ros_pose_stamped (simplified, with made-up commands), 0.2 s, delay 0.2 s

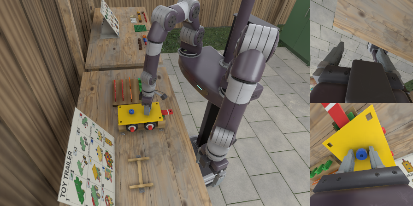R 366 -62 886, 1 0 -100, 59 81 1, 42. L 319 412 981, 0 0 -100, 1 -100 0, 94. Base. Camera 673 668 1693, -31 -65 -69, -91 41 3
right_pose: {position: {x: 0.3661, y: -0.0616, z: 0.8858}, orientation: {x: 0.310, y: 0.951, z: 0.001, w: 0.007}}
right_gripper: {position: 0.0416}
left_pose: {position: {x: 0.3186, y: 0.4120, z: 0.9809}, orientation: {x: -1.000, y: -0.004, z: 0.000, w: 0.001}}
left_gripper: {position: 0.0939}
base: {forward: 0.0000, left: 0.0000, turn_left: 0.000}

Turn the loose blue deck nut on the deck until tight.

right_pose: {position: {x: 0.3678, y: -0.0611, z: 0.8902}, orientation: {x: 0.148, y: 0.989, z: 0.006, w: 0.004}}
left_pose: {position: {x: 0.3186, y: 0.4119, z: 0.9808}, orientation: {x: -1.000, y: -0.004, z: 0.000, w: 0.001}}
left_gripper: {position: 0.0940}
base: {forward: 0.0000, left: -0.0001, turn_left: 0.000}
